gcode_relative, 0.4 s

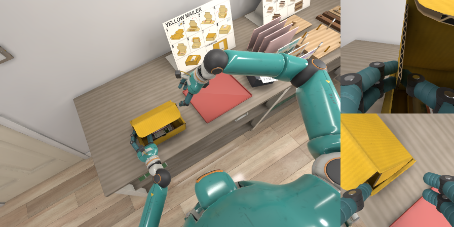R 513 -114 1018, 32 34 -88, 80 -59 7, 64, tips 0 -41 145, 12 40 146, -12 40 146. L 515 131 903, 99 4 -9, 5 -100 6, 0, tips 0 8 144, 12 -5 146, -12 -6 146. Base. Camera 158 70 1609, 45 -15 -88, -48 -87 -11

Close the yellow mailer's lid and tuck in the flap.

T1 G91 G1 X-2.9 Y70.1 Z-7.8 A-3.9 B13.7 C28.8 S73.6
T1 M100 (thumb) 0.0 -2.8 0.0
T1 M100 (index) 0.0 3.6 0.0
T1 M100 (middle) 0.0 2.4 0.0
